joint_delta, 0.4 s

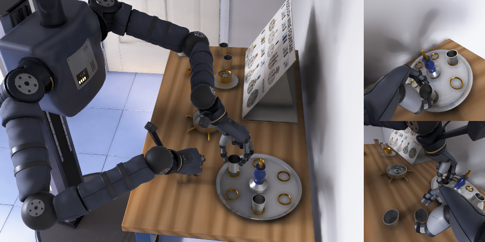R joints 50 47 -54 105 88 -62 7, 482 -101 70, -31 30 -90, 70 71 0, 49, tips 15 15 124, 24 78 125, 6 79 125, -10 40 66, -21 39 60. L joints 70 15 -77 87 35 -79 86, 619 -24 68, 4 -22 -97, -98 -20 0, 30, tips 15 -22 124, 24 -67 125, 7 -68 125, -10 -43 56, -22 -41 51. Torso joints 655. Base. Camera 853 -927 1086, -30 67 -68, 93 37 -4

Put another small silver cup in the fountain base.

R485498498491498513481490t500504500i500495500m500495500r500500500l500500499 L495497498491497502501485t501486497i499507498m500505498r500500500l501500500 B500500500
